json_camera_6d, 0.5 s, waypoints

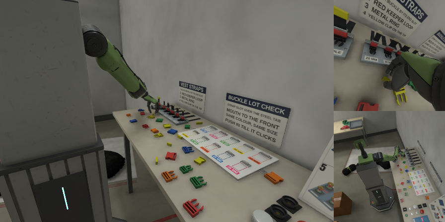R -107 4 1272, -1 95 32, 100 1 0, 24, tips 15 28 125, 24 66 126, 6 66 125, -10 40 66. Base. Camera 439, 1 -95 -32
{"arm": {"position": [-0.107, 0.004, 1.272], "rotation": [-0.001, -0.317, 0.949, 1.000, 0.007, 0.004], "gripper": 0.024, "thumb": [0.015, 0.028, 0.125], "index": [0.024, 0.066, 0.126], "middle": [0.006, 0.066, 0.125], "ring": [-0.010, 0.040, 0.066]}, "base": [0.000, 0.000, 0.000]}

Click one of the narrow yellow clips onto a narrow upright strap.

{"arm": {"position": [-0.107, 0.014, 1.276], "rotation": [-0.005, -0.320, 0.947, 1.000, 0.014, 0.010], "gripper": 0.023, "thumb": [0.015, 0.030, 0.125], "index": [0.024, 0.064, 0.126], "middle": [0.006, 0.065, 0.125], "ring": [-0.010, 0.040, 0.067]}, "base": [0.000, 0.000, 0.000]}
